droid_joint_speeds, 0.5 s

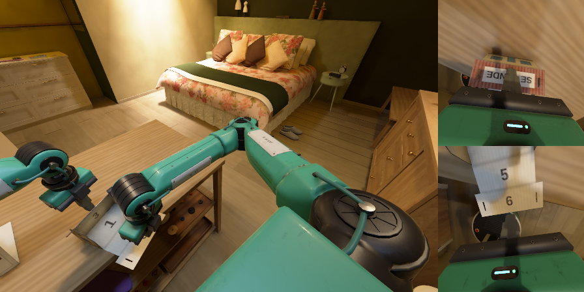R joints 76 27 -88 125 -110 90 64, 424 -28 56, 12 9 -99, 55 -84 -1, 0. L joints 90 28 -94 95 -91 86 100, 597 84 94, 0 -1 -100, 54 -84 1, 0. Torso joints 572. Base. Camera 121 -54 573, 59 -49 -64, -64 -77 0

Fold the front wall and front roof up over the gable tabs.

[-0.09, -0.07, -0.09, -0.18, 0.12, 0.05, -0.09, 1.00, 0.00, 0.00, 0.00, 0.00, 0.00, 0.00, 0.00, 1.00, 0.000, 0.000, 0.000, 0.000]
